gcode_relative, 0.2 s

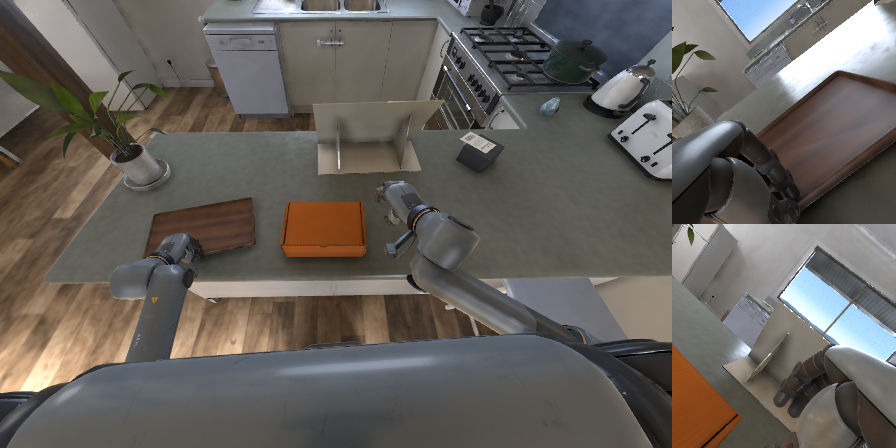R 454 -152 191, 41 8 -91, 89 19 42, 35, tips 16 21 123, 26 72 125, 6 73 124, -15 73 121. L 444 403 25, 21 3 -98, -97 -15 -21, 0, tips 17 -39 122, 24 -52 124, 6 -53 125, -13 -50 121. Base. Head -4 57. Camera 119 -5 651, 54 -3 -84, -7 -100 0

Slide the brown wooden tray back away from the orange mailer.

T1 G91 G1 X0.0 Y0.0 Z0.0 A0.0 B0.0 C0.0 S35.5
T2 G91 G1 X0.3 Y-0.2 Z7.3 A-0.1 B1.4 C-0.5 S0.0
T2 M100 (thumb) -0.3 2.7 0.8
T2 M100 (index) 0.0 -1.5 -0.2
T2 M100 (middle) 0.0 -2.8 0.3
